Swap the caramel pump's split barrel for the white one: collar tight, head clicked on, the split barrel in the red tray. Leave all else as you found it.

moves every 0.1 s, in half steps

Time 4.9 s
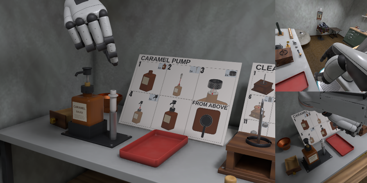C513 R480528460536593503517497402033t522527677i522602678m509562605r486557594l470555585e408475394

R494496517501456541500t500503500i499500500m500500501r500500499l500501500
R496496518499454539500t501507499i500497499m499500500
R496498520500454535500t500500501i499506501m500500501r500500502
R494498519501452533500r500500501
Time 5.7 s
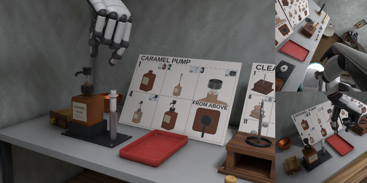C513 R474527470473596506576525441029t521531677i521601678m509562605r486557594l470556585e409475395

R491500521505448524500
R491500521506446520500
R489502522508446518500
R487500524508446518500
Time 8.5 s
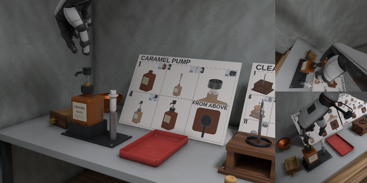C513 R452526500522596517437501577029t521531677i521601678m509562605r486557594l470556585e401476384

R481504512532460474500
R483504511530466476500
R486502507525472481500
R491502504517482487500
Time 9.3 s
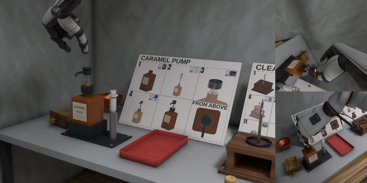C513 R447526506532580552415500552029t521531677i521601678m509562605r486557594l470556585e396477377

R506518512
R511538525
R515552534498502500500
R514552536500502500500
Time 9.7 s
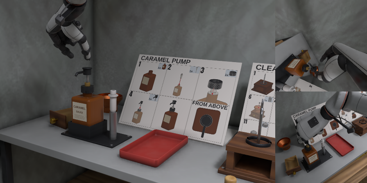C513 R449533510532580551415500553029t521531677i521601678m509562605r486557594l470556585e399476381

R514552536
R515552534502502500500
R514548530
R511540525
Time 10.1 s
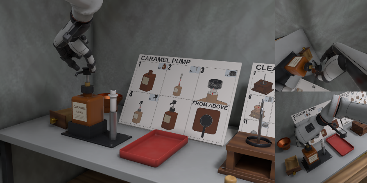C513 R452544518532581550416500554029t521531677i521601678m509562605r486557594l470556585e404475388

R507522514
hold
R500498498
Rt500505500i500497500
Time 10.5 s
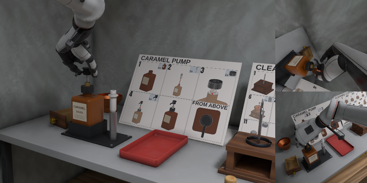C513 R453547520532580551416500554029t521531677i521601678m509562605r486557594l470556585e405475390

Rt500511500i500491500
Rt500514500i500487500
Rt500508500i501487500
Rt500504498i500498499
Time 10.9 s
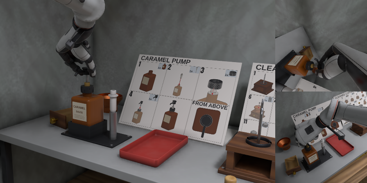C513 R453547520532580551416500554012t521541678i522589678m509562605r486557594l470556585e405475390

Rt501512496i501494497m500500497r500500497l501500497
Rt502523492i503484493m500499495r500500496
Rt503529490i504477491m500500495r500500496l501501496
Rm500500495r500500496l501501496
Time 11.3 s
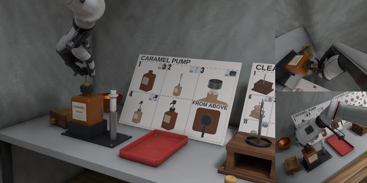C513 R454547520532580551416500554009t521544676i523587677m509561601r486557591l470556582e405475390

Rt503529491i504475491m500500496r500500496
Rm500500496r500501496l500501497
Rt503529490m500500496r500501496l500501497
Rm500500496r500501496l500501497
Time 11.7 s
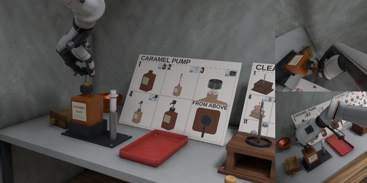C513 R454547520532580551416500554008t522545676i524587677m509562595r486558585l470558577e405475390

Rm500500496r499501496l500501497
R497494497m500501496l500501497
R497490497r499502498
R498486500m500502498r500502498
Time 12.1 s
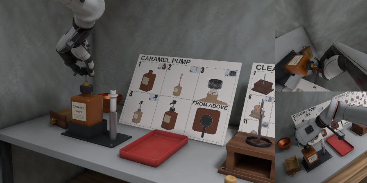C513 R453547520532580551416499554008t521545676i524587677m509563590r486559581l469559573e405475390

R498482500
R500480498
R500476498
R500482498
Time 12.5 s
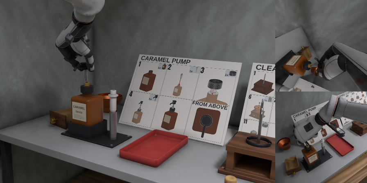C513 R453542520532580551416500554009t521545676i524588677m509564589r486560580l469559573e405475389

Rt505527491i503474490r499501499
hold
hold
hold
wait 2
